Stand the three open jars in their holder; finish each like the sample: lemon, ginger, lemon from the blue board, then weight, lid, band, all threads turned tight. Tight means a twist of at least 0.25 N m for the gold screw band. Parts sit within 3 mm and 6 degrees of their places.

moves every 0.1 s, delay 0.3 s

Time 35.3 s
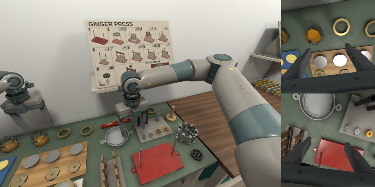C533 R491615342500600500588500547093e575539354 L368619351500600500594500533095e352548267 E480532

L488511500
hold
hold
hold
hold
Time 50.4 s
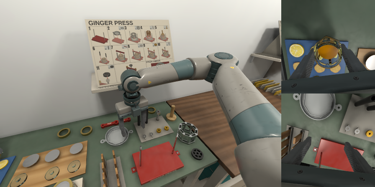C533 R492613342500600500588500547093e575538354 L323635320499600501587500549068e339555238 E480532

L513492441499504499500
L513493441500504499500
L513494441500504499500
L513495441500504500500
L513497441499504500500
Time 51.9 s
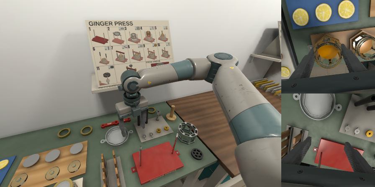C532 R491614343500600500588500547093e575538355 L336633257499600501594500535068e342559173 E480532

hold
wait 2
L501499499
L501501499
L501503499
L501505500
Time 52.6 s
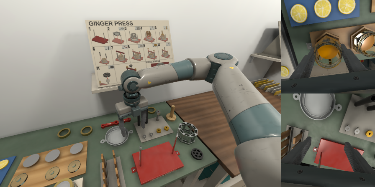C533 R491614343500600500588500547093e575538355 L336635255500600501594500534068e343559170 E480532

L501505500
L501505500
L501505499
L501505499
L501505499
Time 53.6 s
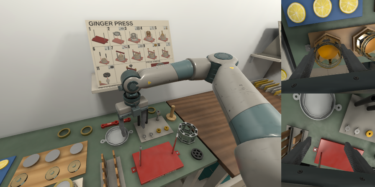C533 R491614343500600500588500547093e575538355 L336640255500600500594500534068e343559171 E480532

L502500499499500500515
L502499499
hold
hold
hold
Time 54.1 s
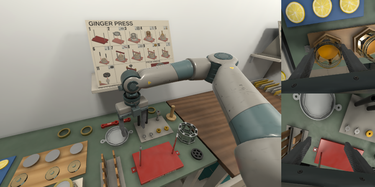C533 R491614343500600500588500547093e575538355 L336642255500600500594500534083e343559171 E480532

hold
E508503
E532510
E565521
E597531
E615536
E615536
E596530
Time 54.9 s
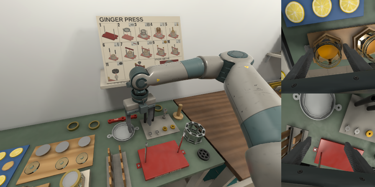C535 R504613343500600500593500537093e589537346 L340641273500600500597500524083e337558189 E487534

E562520
hold
hold
hold
hold
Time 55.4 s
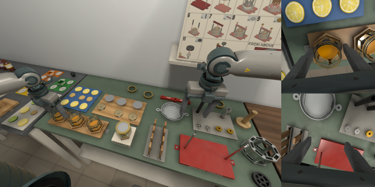C544 R563609326500600500599500484093e637533285 L386637350500600500596500471083e341554280 E518544

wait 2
L500489499
L500477499501500500500
L500461500501499500500
L499450503501497500500
L497448515500492500500
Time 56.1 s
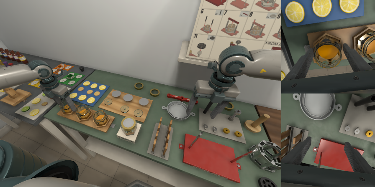C545 R567609324500600500598500480093e639533279 L391636355500600500594500467083e343554286 E520545

L493455529500487500478
L489477543499484500500
L486501550499483500500
L485522551500483500500e516496538
L486533548501483501500e517498536
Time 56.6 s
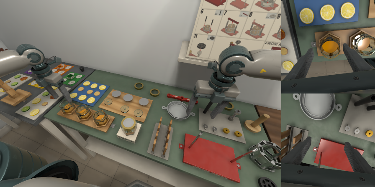C545 R567609324500600500598500480093e639533280 L390619360500600501596500474069e344553288 E520545

L488536541501483501500e515499533
L490535533501483501500e514502529
L493529525501483501500e511502523
L495522517501483501500e509502517
L497512510e506502511
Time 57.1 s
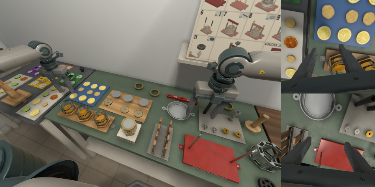C545 R567610324500600500598500480093e639534279 L385627379501600499600499497061e350553302 E520545

Le503501506
L500501500501498500500
L500499499501499500500
hold
hold
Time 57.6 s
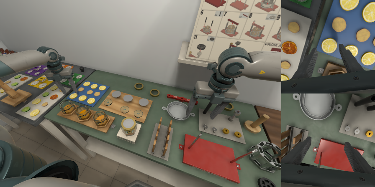C545 R567610323500600500598500480093e639534279 L382635387500600499599500517061e353553308 E520545

L503505498
L504511498
L504517498
L503518499
L502516499
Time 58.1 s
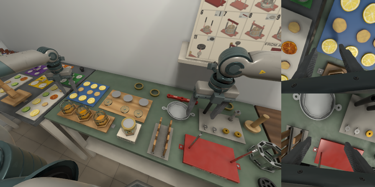C545 R567610324500600500598500480093e639534279 L382636387500600500598500518061e353553307 E520545

L501512499
L501507499
L500504498
hold
hold
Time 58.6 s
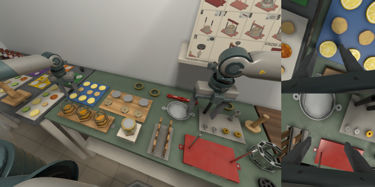C545 R567610323500600500598500480093e639534279 L383643387500600500598500518061e354555309 E520545

hold
L501498499500500500497
L501498499500500500496
hold
L501498499500500500497
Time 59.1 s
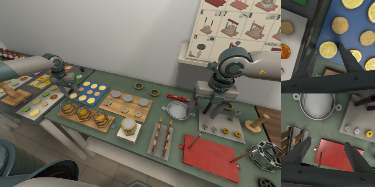C545 R567610323500600500598500480093e639534279 L383644386500600500598500518061e354555309 E520545

hold
L500498499500500500497
hold
L500499499500500500497
hold
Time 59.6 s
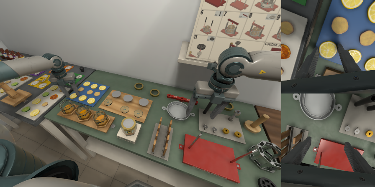C545 R567610324500600500598500480093e639534279 L383644386500600500598500518054e354555309 E520545

hold
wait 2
L501488497
L502477494
L504462485
L507453475
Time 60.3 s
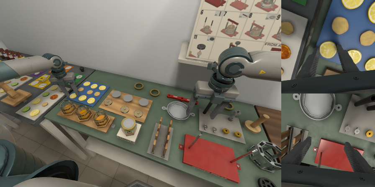C545 R567610324500600500598500480093e639534279 L383644387500600500598500518050e354555309 E520545

L509451462
L512454453
L513463445
L514473442
L514489445
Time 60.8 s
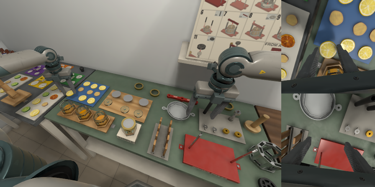C545 R567610323500600500598500480093e639534279 L385630380500600500598500518049e350553302 E520545

Re499500501 L512502453e490506472
L509514468
L505518482
L502514492
L501507496
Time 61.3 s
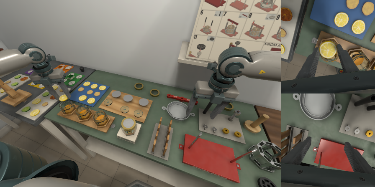C545 R567610324500600500598500480093e639534280 L390621359500600501598500518049e344553287 E520545

hold
hold
hold
hold
L501499499
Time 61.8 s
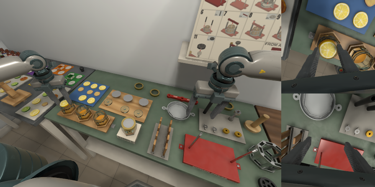C545 R567609324500600500598500480093e639533280 L391626355500600500598500518049e343554285 E520545

hold
hold
L501499499501500500512
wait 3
L500498500
L500494507
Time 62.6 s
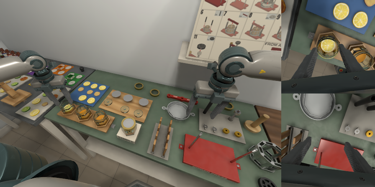C545 R567609324500600500598500480093e639533280 L391626355500600500598500518061e343554285 E520545

L500491517
L500492534
L499498550500500500497
L499505561500500500496
L498510566
L498513567501500501497e528496555
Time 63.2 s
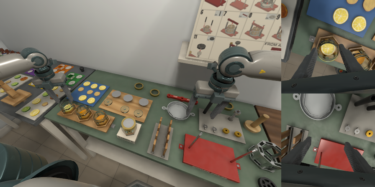C545 R567609324500600500598500480093e639533280 L391624360500600500598500518061e344554289 E520545

Re499504502 L498515565501500501500e531496554
L498516559501500501497
L499516551
L499515539
L499513528
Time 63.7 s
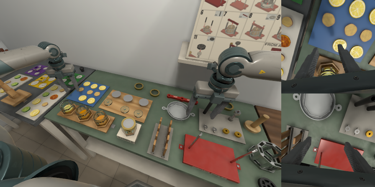C545 R567610324500600500598500480093e639533279 L390629386501600499598500518054e354553309 E520545

L499508516
hold
hold
hold
hold
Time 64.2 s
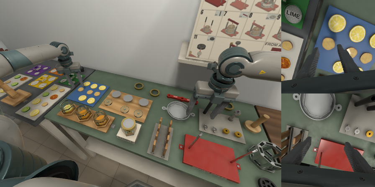C545 R567610323500600500598500480093e639534279 L390635402500600499598500518051e363553322 E520545

L502504499
L502511500
L502516500
L502518500
L501516499
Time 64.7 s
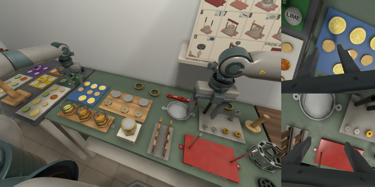C545 R567610323500600500598500480093e639534279 L390636403500600500598500518051e363553322 E520545

L501512499
L500507498
L500503498
hold
hold
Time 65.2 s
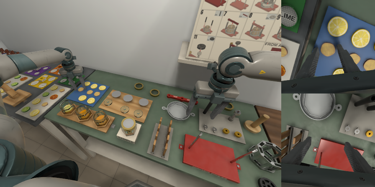C545 R567610323500600500598500480093e639534279 L390643403500600500598500518051e365555324 E520545

L501498499500500500497
L501498499500500500496
L501498499500500500497
hold
L500499499500500500497
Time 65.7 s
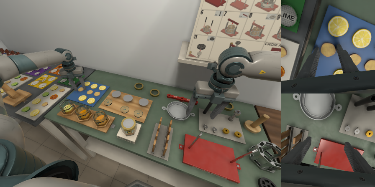C545 R567610323500600500598500480093e639534279 L390644403500600500598500518047e365556324 E520545

hold
L501499499500500500497
hold
hold
hold
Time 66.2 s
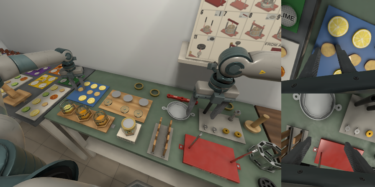C545 R567610323500600500598500480093e639534279 L390644403500600500598500518042e365556324 E520545

L500490495
L501480488
L501470475
L501465461
L501464449
L501464443
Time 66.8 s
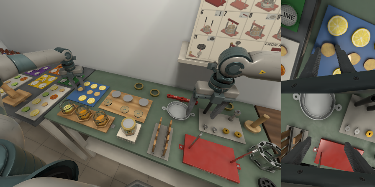C545 R567610323500600500598500480093e639534279 L390642402500600500598500518041e364555322 E520545

L502467439500500500500
L502470437
L502475435
L502480435
L502490441
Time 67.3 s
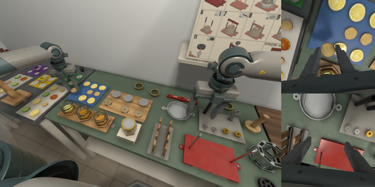C545 R567610323500600500598500480093e639534279 L391628383500600501598500518041e352553307 E520545

Re500501501 L502500450e487506465
L502510466
L501515481
L501513491
hold
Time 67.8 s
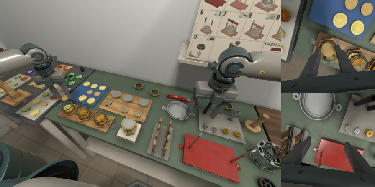C545 R567610324500600500598500480093e639534280 L391622360499600501598500518041e344553288 E520545

hold
hold
hold
hold
L501499499500500500511
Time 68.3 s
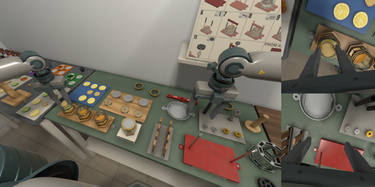C545 R567610324500600500598500480093e639535280 L391626355500600500598500518041e343555284 E520545

L501498501
L501495506
L501491515
L502491530
L503494545500500500509
L504499556
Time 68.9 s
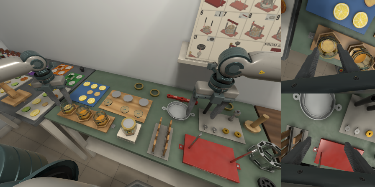C545 R567610324500600500598500480093e639534280 L391626355500600500598500518052e343555285 E520545

L504503561
L504506563
L504507563
L504509563
Re499501501 L504510563e536497551
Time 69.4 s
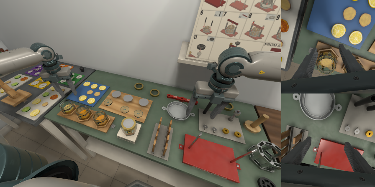C545 R567610324500600500598500480093e639534280 L392625373500600499598500518061e349553300 E520545

L504512562
L503512560
L503512553
L502512545
L502511534
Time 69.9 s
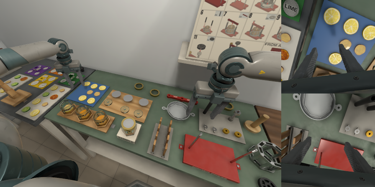C545 R567610323500600500598500480093e639534279 L394629399501600499598500518061e362551321 E520545

L501509524
L501505514
L501502506
hold
hold
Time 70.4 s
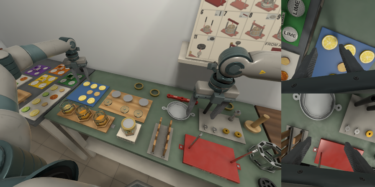C545 R567610323500600500598500480093e639534279 L394634417500600499598500518061e376553335 E520545

hold
L503504498
L505510498
L505516498
L503518498
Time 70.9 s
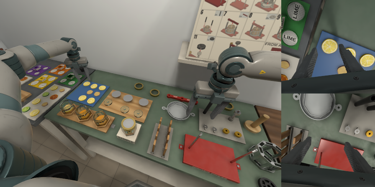C545 R567610323500600500598500480093e639534279 L395635419500600500598500518061e377554336 E520545

L502517498
L501513498
L501507498
L500503499
L500500499
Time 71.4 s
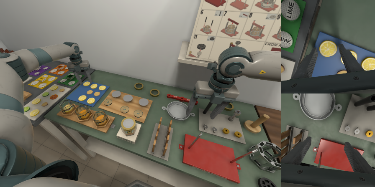C545 R567610323500600500598500480093e639534279 L396642419500600500598500518061e378557336 E520545

hold
hold
L501498499501500500497
L501498499501500500496
L501498498500500500497
hold
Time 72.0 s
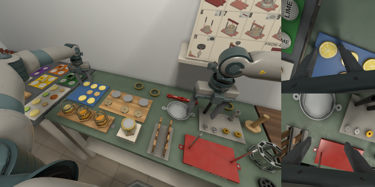C545 R567610323500600500598500480093e639534279 L396644419500600500598500518061e378558337 E520545

L501499498500500500497
L500499499e504499504
L500499499500500500497e504497502
hold
hold
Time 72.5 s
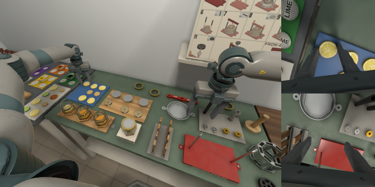C545 R567610323500600500598500480093e639534279 L396644419500600500598500518052e378558336 E520545

hold
hold
L501498499500500500497
L501498499500500500496
L501498499500500500508
L500498498
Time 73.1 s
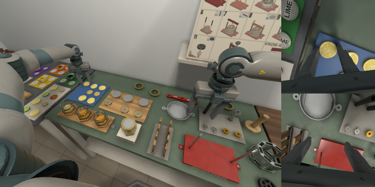C545 R567610323500600500598500480093e639534279 L396644419500600500598500518049e378557337 E520545

hold
hold
hold
hold
L501488496
L500477490
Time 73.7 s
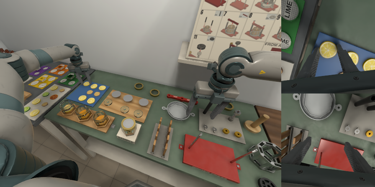C545 R567610323500600500598500480093e639534279 L396644419500600500598500518048e378557337 E520545

L499465476
L498460461
L497460447
L497464439
L496471433
L496476431
